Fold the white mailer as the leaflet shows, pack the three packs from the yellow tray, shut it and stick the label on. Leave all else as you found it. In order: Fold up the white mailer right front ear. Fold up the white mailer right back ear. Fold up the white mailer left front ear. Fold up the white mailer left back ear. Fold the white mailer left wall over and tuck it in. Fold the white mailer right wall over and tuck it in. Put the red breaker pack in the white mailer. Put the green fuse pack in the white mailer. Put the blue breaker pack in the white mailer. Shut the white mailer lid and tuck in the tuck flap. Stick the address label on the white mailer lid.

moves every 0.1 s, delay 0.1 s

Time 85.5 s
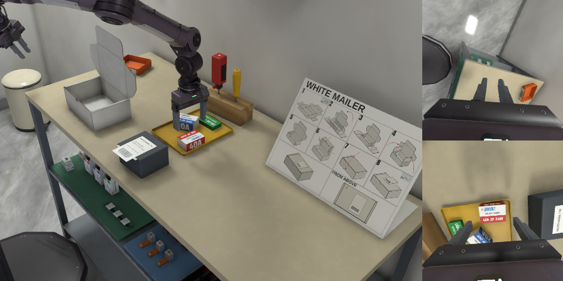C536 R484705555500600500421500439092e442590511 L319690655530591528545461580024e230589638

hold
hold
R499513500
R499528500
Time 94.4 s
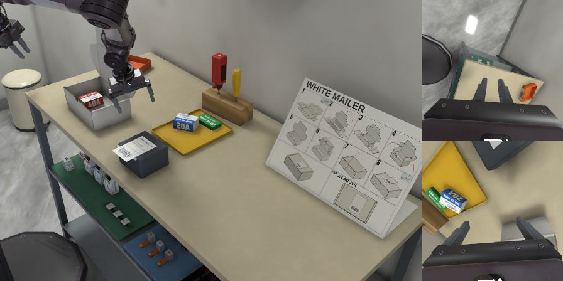C536 R441699575516595526405522478106e440587497 L318690655530591528545461580024e231589638

R559505512507530505500e505502521
R559503512507530505500e504506522
R559504511507530505500e503509523
R558505511507530504500
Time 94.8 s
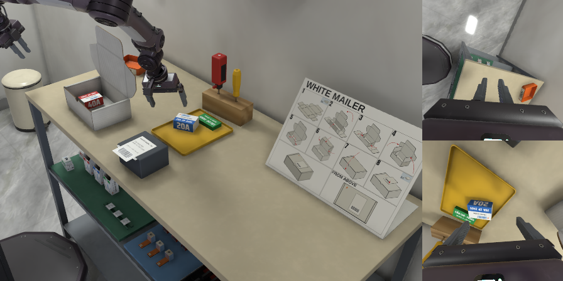C536 R472702582521594528406512532106e442590507 L318690655530591528545461580024e230589638

R557504512506529504500
R550503510506526504500
R541503507505521503500
R523500503502512501500
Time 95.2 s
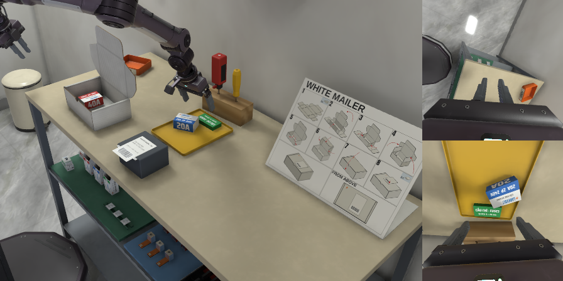C536 R495705586526593527427501568106e442596519 L319690656530591528545461580024e230589638

hold
R499498499
hold
R498501500
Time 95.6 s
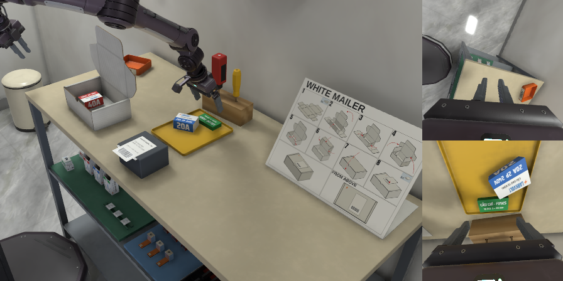C536 R499705587527593526431500573106e442597521 L318690655530591528545461580024e230589638

R499515501
R499529502501500499500
R499534502
R499531501
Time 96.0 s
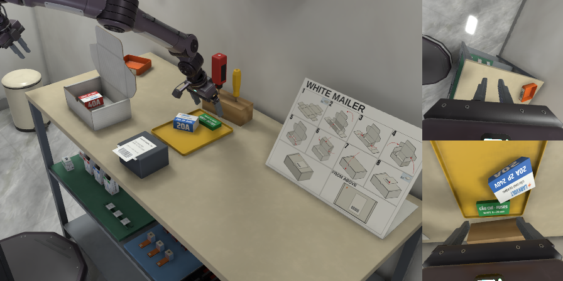C536 R499712587528593526431500573106e440601524 L318690655530591528545461580024e230589638

R498524500
R498517499
R499508499
hold
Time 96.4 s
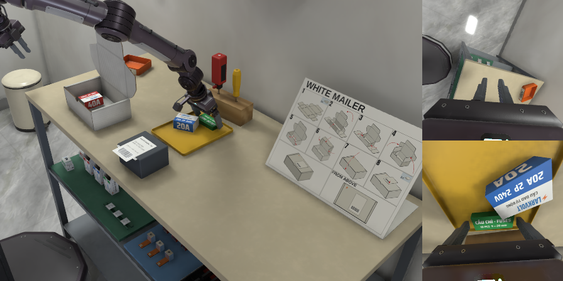C536 R499724588528592526431500573106e436610531 L318690655530591528545461580024e230589638

hold
R498499499500500500496
hold
hold
hold
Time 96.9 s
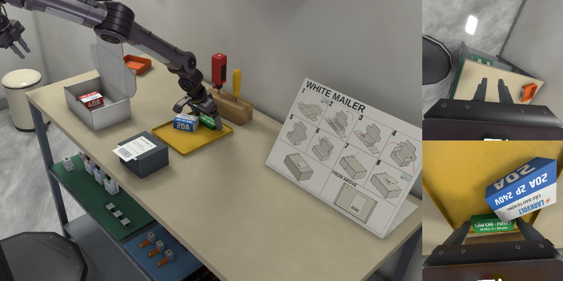C536 R499725588528592526431500573106e436611532 L318690655530591528545461580024e230589638

R499498499500500500496
hold
R498498499500500500496
hold
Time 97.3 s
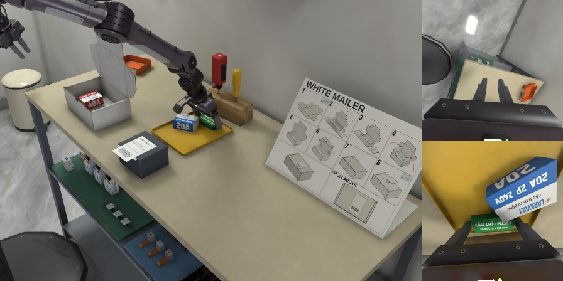C536 R499724588528592526431500573094e436611532 L318690655530591528545461580024e230589638

R499498499500500500496
hold
R498499500500500500496
hold
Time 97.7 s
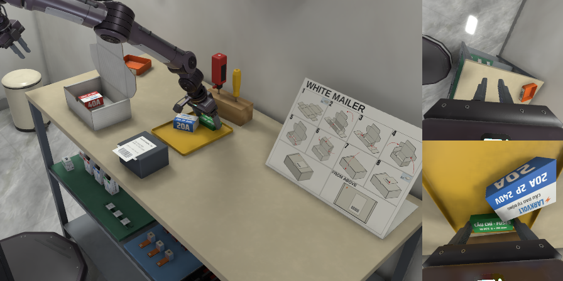C536 R499724588528593526431500573089e436611532 L318690655530591528545461580024e230589638

R498497499
R499489499
R499479499500500499496e509482493
R499472499e510478489
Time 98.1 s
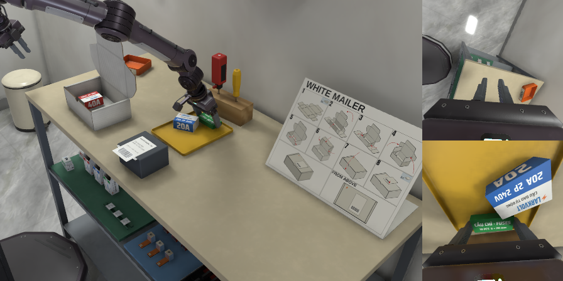C536 R499721588528592526431500573088e436609531 L318690656530591528545461580024e230589638

R498471498
R498481499
R499493500
hold
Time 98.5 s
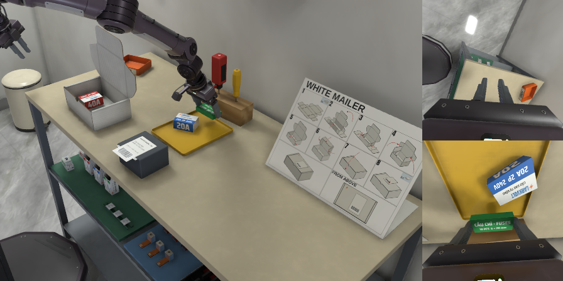C536 R499712588528592526431500573088e440601525 L318690655530591528545461580024e230589638

hold
hold
hold
R498498498
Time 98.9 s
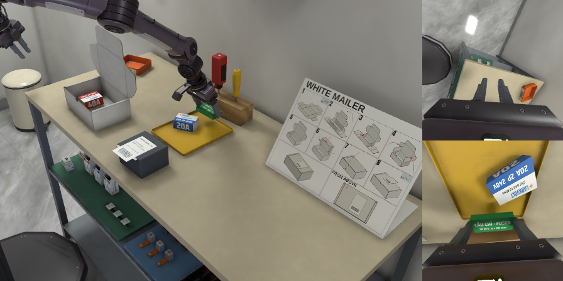C536 R499712588528592526431500573088e440601525 L319690655530591528545461580024e230589638

R497497499
hold
hold
R499499499
hold
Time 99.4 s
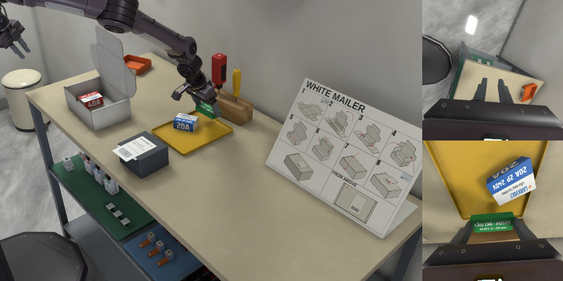C536 R499712588528592526431500573088e440600524 L318690655530591528545461580024e230589638

R492487498500497500500
R481466496500491500500
R466461492500483500500
R448476489500474501500
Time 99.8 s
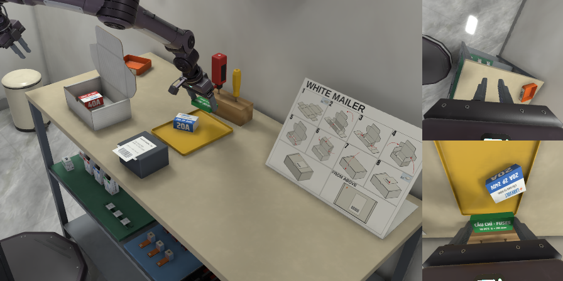C536 R491701587525592530422501563088e442593513 L319690656530591528545461580024e230589638

R437490488500468501500
R434495488500467500500
R434497488500466500500
R434497487499466500500
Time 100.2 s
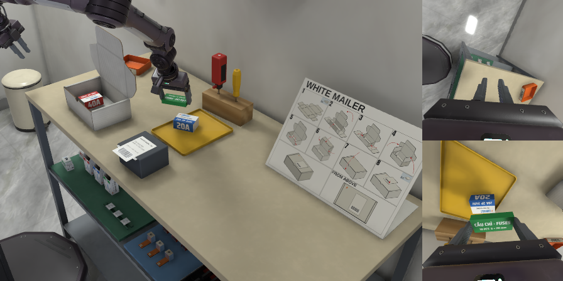C536 R464698582508592538402501518088e440588498 L318690655530591528545461580024e231589638

R434496486499467501500
R434496486500467501500
R435496488500467500500
R435496491500468500500
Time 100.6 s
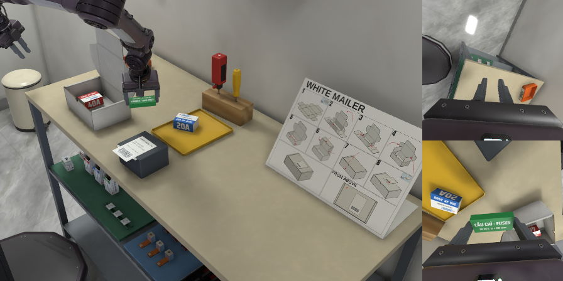C536 R439697577491593537403501474088e438586493 L318690655530591528545461580024e231589638

R438497502500472501500e505503514
R443499518500479501500e509508532
R452501534499488500500e511511545
R459502545499495500500e509513555
